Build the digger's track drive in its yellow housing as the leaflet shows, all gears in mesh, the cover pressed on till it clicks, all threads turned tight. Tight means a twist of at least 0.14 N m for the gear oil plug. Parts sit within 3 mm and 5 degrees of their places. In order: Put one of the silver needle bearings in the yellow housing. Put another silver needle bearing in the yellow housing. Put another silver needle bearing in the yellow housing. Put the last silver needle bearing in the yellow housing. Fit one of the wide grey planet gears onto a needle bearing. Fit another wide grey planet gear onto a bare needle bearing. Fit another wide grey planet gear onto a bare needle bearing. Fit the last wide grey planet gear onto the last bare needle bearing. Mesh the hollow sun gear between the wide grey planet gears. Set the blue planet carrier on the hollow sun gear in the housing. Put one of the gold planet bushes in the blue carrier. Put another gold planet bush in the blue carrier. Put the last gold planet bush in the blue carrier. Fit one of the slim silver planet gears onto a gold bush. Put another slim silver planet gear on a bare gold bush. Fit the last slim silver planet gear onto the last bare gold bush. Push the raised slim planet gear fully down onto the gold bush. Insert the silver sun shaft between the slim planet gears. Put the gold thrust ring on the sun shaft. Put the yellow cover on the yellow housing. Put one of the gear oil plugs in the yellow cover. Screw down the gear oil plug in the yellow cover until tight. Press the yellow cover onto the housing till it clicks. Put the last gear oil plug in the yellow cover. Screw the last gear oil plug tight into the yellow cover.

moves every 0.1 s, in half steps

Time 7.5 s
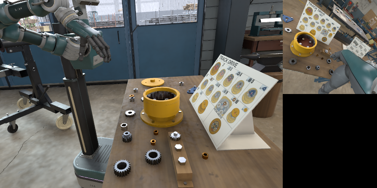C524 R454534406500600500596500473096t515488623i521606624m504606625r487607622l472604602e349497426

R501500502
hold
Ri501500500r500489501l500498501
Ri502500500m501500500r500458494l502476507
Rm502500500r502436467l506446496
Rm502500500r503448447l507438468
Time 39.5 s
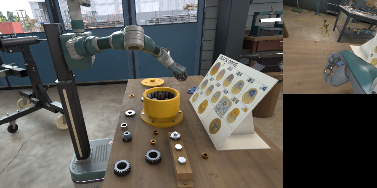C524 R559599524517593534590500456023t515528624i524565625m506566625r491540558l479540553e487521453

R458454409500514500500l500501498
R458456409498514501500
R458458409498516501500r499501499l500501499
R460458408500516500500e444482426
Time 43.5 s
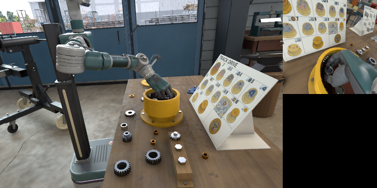C524 R526596442529593522561500421023t515528624i524565625m506566625r490543556l478542551e432532402

R498514501t500514496i499494498m500492497
R498510501t500505499i500498499m500497499
Rt500499500i500501500m500501500
R498498501t500499500i500502500m500502500
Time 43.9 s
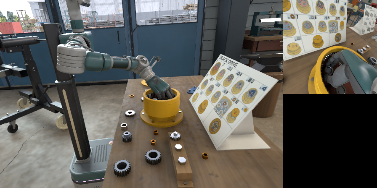C524 R526598442529593522561500421025t514526624i524565625m506567626r490543556l478542551e432532402

Rt500499500i500502500m500502500
Rt500499500i500503500m500502500
Rt500497500i500504500m500504500
Rt500497500
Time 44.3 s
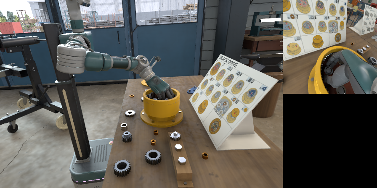C524 R526598442529593522561500421030t514524624i524569625m506570626r490543556l478542551e432532402

hold
Ri500501500m500501500r500498504l501498503
Ri500501500l500499503
Rt501500500r500498507l500499504
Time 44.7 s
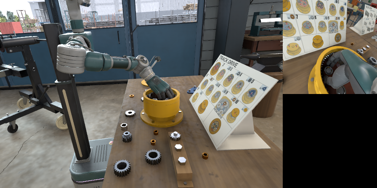C524 R526598442529593522561500421035t514522624i524571625m506572626r490542559l479541553e432532402

Rr500500504l500499502
Rr500500504l501497504
R499494503r500500502l501498503
R497470503r500500502l500499504
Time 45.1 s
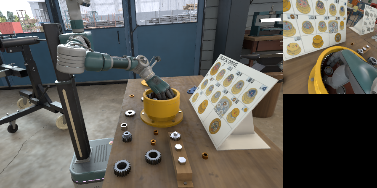C524 R526597442529593522561500421035t515522624i524571625m506572626r490541564l479538557e432532402

R496442502t500497500i500504500m500503499r500500502l500500501
R496412502499500503500t500493500i500507500m500506499l500501501
R488400499498498505500t500494500m500506500r500499501
R462412484492494512500
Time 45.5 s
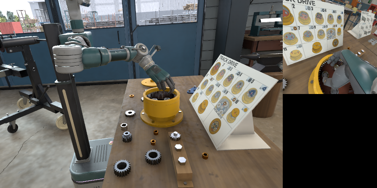C524 R526581442527594521561500421045t515517624i524577625m506577625r490541566l479539559e429531402

R432440464486492519500
R411472452482490523500
R405496448478488525500
R403514449477488527500
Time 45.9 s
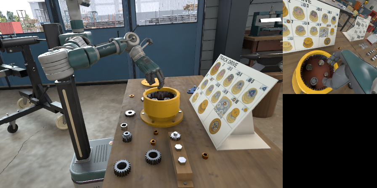C524 R509574432512599510566500425047t515516624i524578625m506578625r490540566l479539559e417536399

R405526448477488527500e425540498
R406536450474488526500e425538502
R408542451474488526500e424536507
R415552454474488526500
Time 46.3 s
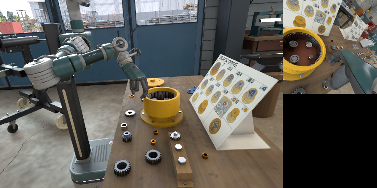C524 R489580420494600493572500431047t515516624i524578625m506578625r490540566l479539559e402544400

R420562457474488525500
R429576463475490522500
R442582468476492519500e459494507
R463578481480492515500e486490502
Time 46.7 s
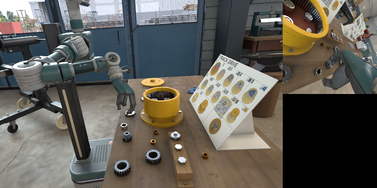C524 R474595411479594474577500437048t515516624i524578625m506578625r490540566l479539559e390545402

R482564493485494511500e505492498
R493536499
R500512500
R501500502500500500500
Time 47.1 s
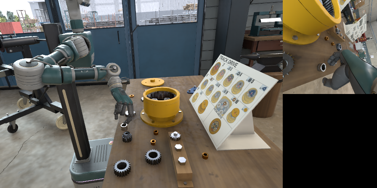C524 R471604409475591468579500439048t515516624i524578625m506578625r490540566l479539559e391543401

hold
R501500502t500501500i500498500m500498500
R505510498t500507499m500497499
R513518494t500501500m500498500
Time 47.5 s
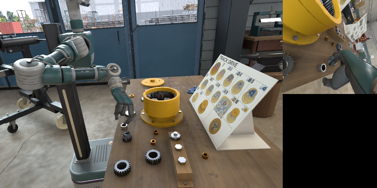C524 R472605409475591468579500439045t515517624i524577625m506577625r490540566l479539559e392543401

R513526494t500507499i500497500m500497499
R507530497t500498501i500500501m500500501
R502528499e518484496
R501522502i500501500e518482496
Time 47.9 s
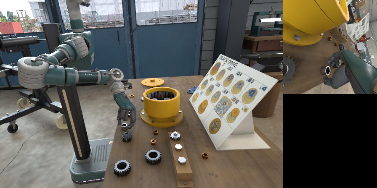C524 R474611408475591468579500439042t515519624i524576626m506576625r490540566l479539559e396541400

R499512503t500498500m500501500
hold
hold
Rt500504500i500498500m500497500
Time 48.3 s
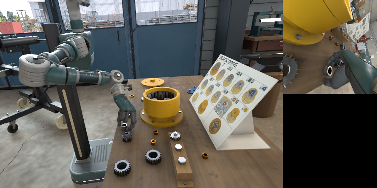C524 R474612408475591468579500439044t515517624i523577625m506577625r490540566l479539559e397540400

Rt500509500i500492500m500491500
Rt500512500i500489500m500488500
Rt500510500i500488500m500494500
Rt500504500i500495500m500494500
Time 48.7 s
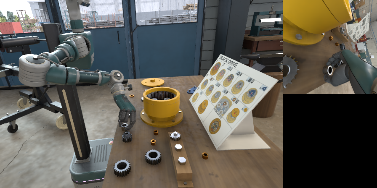C524 R474612408476592468579500439026t515527625i523568626m506567626r490540566l479539559e397540400

Rt500500499i501500500m500498500
Rt501508498i500496499m500494498r500500499
Rt502517495i499492498m500492496r500500497l500500497
R499498503t502522493i499489497m500489495l501500497
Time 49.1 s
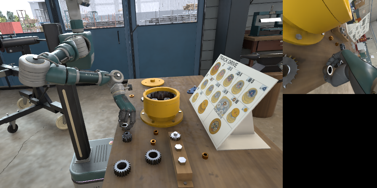C524 R474612408476592468579500439023t515528624i523567625m506566625r490540564l479539558e397540400

R499480503r500500497
R502456504i499489497m499489496r500500497l501501498
R519434514t500514496i499493498m499492497l500500498
R538422523r500500497l500500498
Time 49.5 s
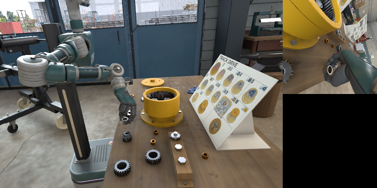C524 R476602410476592468579500439023t515528624i524567625m506565625r490540561l479540555e396540400

R555420531t501515496i499492498r500500497l500500498
R558422533501498502500t501514496i499493498l500501498
R562424536r500501498l500501498
R564426537500498500500l500501498
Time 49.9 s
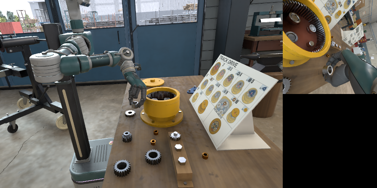C524 R489587416475591468580500440023t515528624i524567625m506565625r491541558l479541552e410537399

R569432538
R571438539r499501499l500501499
R575458541498498501500
R575484541
